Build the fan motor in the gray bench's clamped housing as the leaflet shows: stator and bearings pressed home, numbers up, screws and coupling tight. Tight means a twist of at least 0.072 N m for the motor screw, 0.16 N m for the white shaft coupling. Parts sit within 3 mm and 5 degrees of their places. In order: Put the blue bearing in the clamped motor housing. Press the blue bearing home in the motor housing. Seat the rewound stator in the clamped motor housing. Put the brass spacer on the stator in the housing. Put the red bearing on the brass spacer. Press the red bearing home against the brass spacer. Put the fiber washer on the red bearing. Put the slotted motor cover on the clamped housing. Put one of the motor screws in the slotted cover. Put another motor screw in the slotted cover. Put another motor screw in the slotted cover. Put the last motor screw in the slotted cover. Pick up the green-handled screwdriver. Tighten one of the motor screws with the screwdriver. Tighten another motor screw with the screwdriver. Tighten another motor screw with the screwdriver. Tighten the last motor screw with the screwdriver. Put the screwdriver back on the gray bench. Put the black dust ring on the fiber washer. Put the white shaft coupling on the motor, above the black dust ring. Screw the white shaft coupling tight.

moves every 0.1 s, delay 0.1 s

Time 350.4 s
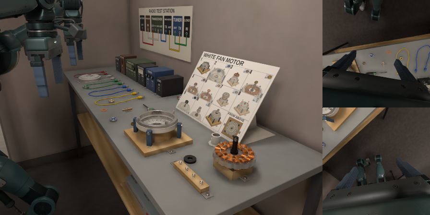C521 R429541399500600500509500400110e402500331 L415541491500600499489501599110e372499550

hold
L501500500
L503500500500501498500
L507501499499502496500
L512502499498503494500
L518502499498505491500
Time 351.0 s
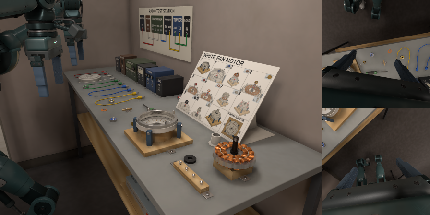C521 R428541399500600500509500400110e402500331 L418541490504600498491502600110e372500551

L523502499497507488500e497503503
L528500499497509485500e495502504
L533498500498510482500e495503504
L536495500499512479500e496505504
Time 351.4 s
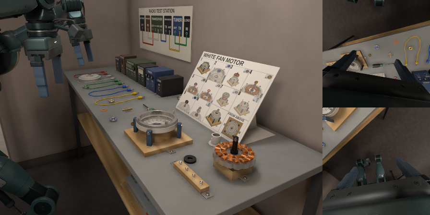C521 R428541399500600500509500400110e402500331 L430541490526596493505506600110e371501552

L539492500501514476500e495506505
L541488500503516474500e495506506
L542483500505519471500e494507506
L541477500508520469500e493507507
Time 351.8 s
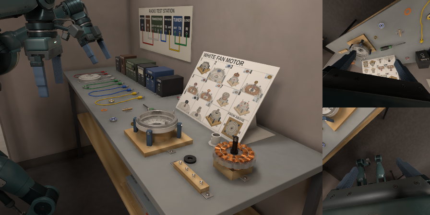C521 R428541399500600500509500400110e402500331 L445537491553584488526497597110e369504555

L539472500511522466500e492508507
L534467498515523465500e492509507
L528463496519524463500e492510507
L520461493522525461500e491510507
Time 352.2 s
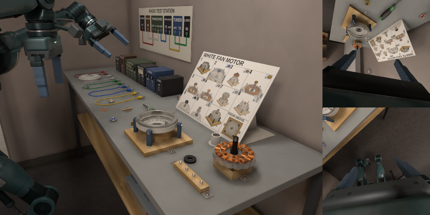C521 R428541399499600500509500400110e402500331 L461525491582553479545461580110e366507557

L511461489526525459500e489510508
L501463486529524459500
L492467482533524458500
L482469476535524456500
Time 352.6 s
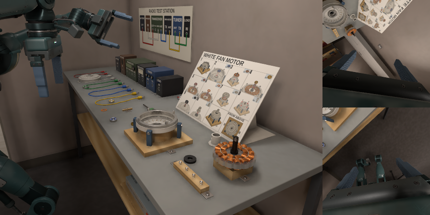C521 R429541399499600500509500400110e402500331 L465509486591513460529412538110e361511560

L472471470535525455500
L464477467536525456500
L458489468538525455500
L454503471539525456500
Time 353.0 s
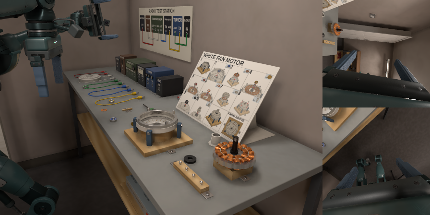C521 R429541399500600500509500400110e402500331 L452498473570490430469406483110e358512562

L454518477538525458500
L454530484539526459500e495505503
L457541493539525462500
L462549503538525465500
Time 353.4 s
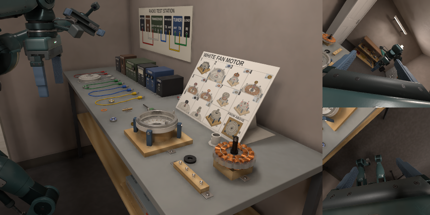C521 R428541399500600500509500400110e402500331 L433507464537506407415462463110e356514563

L467554512538526468500
L473556522538526471500
L479553530536525475500
L483550538535524479500
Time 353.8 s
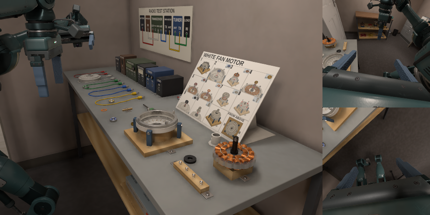C521 R429541399500600500509500400110e402500331 L420530470515548413402520494110e353515564

L487545544534523484500
L490539547532521487500
L493533549531520490500
L494527549529518493500
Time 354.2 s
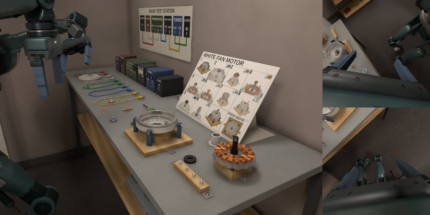C521 R429541399500600500509500400110e402500331 L414548489506582443414534538110e352516564

L495520546526515495500
L495515544524513497500
L496510540521511499500
L497506535518509500500
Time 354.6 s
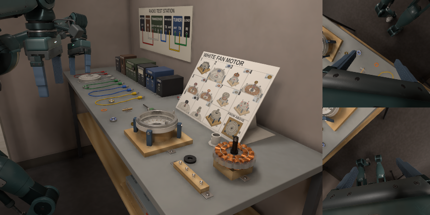C521 R428541399500600500509500400110e402500331 L412557508503597476427518566110e350516564

L497503529514507500500
L497502523512505500500
L498501518509504501500
L498500512506503501500
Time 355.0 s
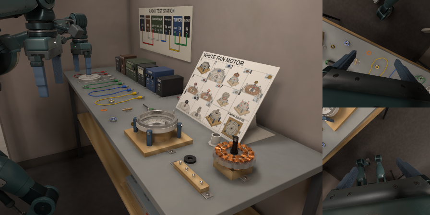C521 R428541399500600500509500400110e402500331 L410558520501600496434504575110e350517565

L499500506
L500500502502500500500
L500500500501500500500
hold
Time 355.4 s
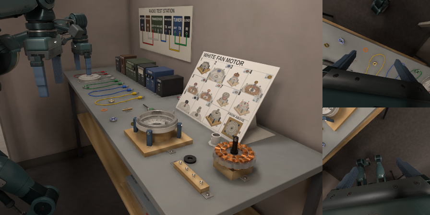C521 R428541399500600500509500400110e402500331 L410558522500600500435500576110e350517565

L500500500
R500500497500501500500 L502499499
R499500489500503500500 L506497495
R499501480500507500500 L512500489500500500460
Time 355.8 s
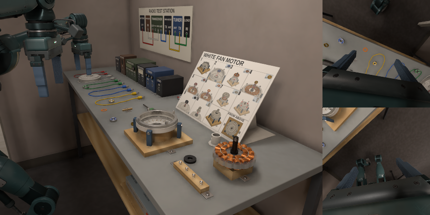C521 R428541398500600500507500400110e401500329 L411558522500600500436500577110e351516564

R499506471500512500500 L520512481500500500460e524488491
R499511467500516500500 L528524475500501500460e532488488
R499513467500518500500 L531529473500501500460
R499512469500519500500 L531530473500501500460
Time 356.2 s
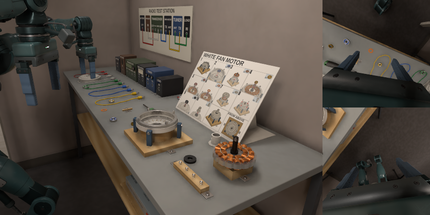C521 R428545386500600500489500401110e394505319 L420564513500600500436500577084e364512559

R499511471500518500500 L531530473499501499465
R498511471500518500500 L532531472
R498511471500518500500 L531530472
R499512470499518500500 L531531472e537505473
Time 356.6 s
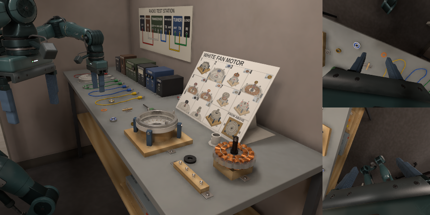C521 R427549373500600501463501407110e386511311 L434577502500600500437500578048e381513550

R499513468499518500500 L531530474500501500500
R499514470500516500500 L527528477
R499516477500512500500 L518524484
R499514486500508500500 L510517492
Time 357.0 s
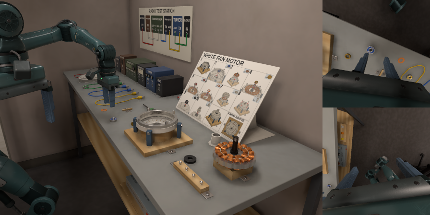C521 R427555360500600500441500420110e378518305 L446590491499600500438499578044e393517540

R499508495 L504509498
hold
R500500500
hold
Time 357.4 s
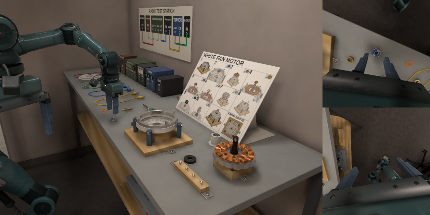C521 R426558358500600500437500422110e376519305 L447593490499600500438500578044e394518539

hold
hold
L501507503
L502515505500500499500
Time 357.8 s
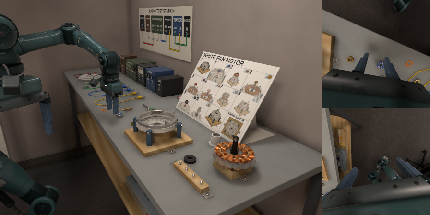C521 R426558358500600500437500422110e376519305 L447593490500600500438500578044e394519539

L503519506
L503518506
L501514503
L500510501
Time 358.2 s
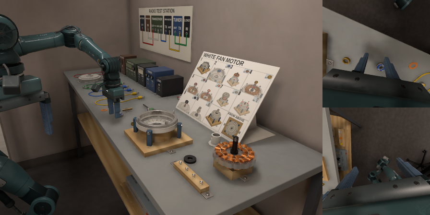C521 R426558358500600500437500422110e376519305 L448601493500600500438500578044e395522539

L500505500
hold
L500500500
L500500500500500500495
hold
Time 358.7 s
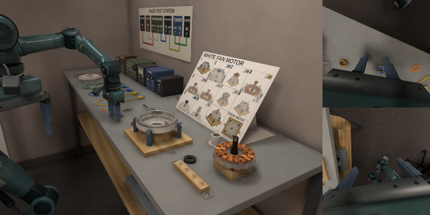C521 R426558358500600500437500422110e376519305 L448603493501600500438500578044e395523539

L500500500500500500495
L500500500500500500495
hold
L500500500500500500495
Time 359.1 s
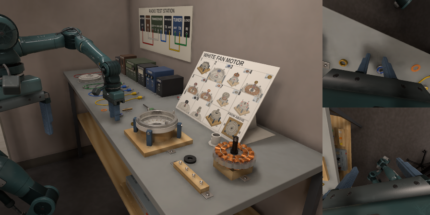C521 R426558358500600500437500422110e376519305 L448603493501600500438500578034e395523539

hold
L500500500500500500495
hold
L500500500500500500495
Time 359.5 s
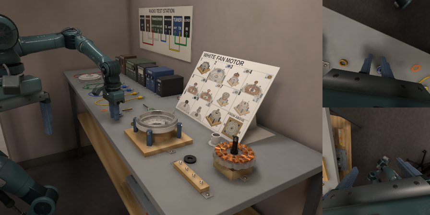C521 R426558358500600500437500422110e376519305 L448603493501600500438500578024e395523539

hold
L500500500500500500495
hold
L500500500500500500495
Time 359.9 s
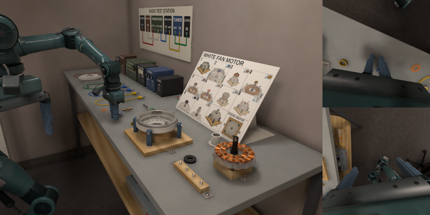C521 R426558358500600500437500422110e376519305 L448603493501600500438500578014e395523539

hold
L500500500500500500497
hold
L500500500500500500497
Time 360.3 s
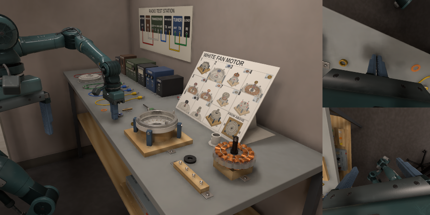C521 R426558358500600500437500422110e376519305 L448603493501600500438500578002e395523539

hold
hold
L500500500500500500540
L500500500500500500540
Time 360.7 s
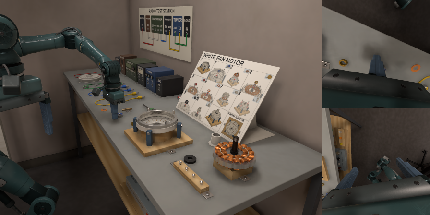C521 R426558358500600500437500422110e376519305 L448603493501600500438500578000e395523539

L500500500500500500540
hold
hold
hold
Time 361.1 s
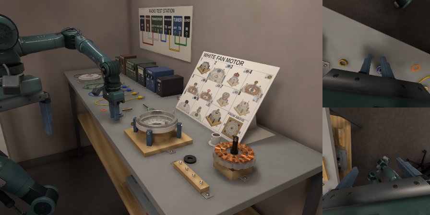C521 R426558358500600500437500422110e376519305 L448603493501600500438500578035e395523539

hold
hold
L500496500
L500489500
